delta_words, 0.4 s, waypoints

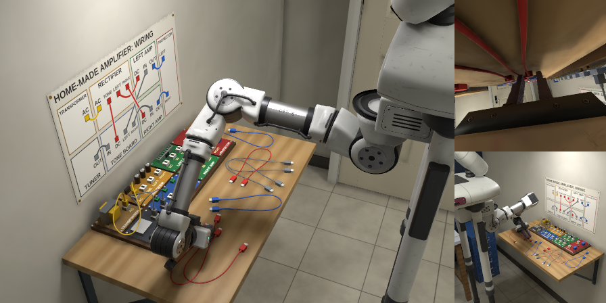R -92 942 932, 30 57 76, -93 -1 38, 25. Base. Camera 959, -2 59 81, 100 3 0

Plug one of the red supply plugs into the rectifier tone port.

R right 0 tipaway 0 close 25
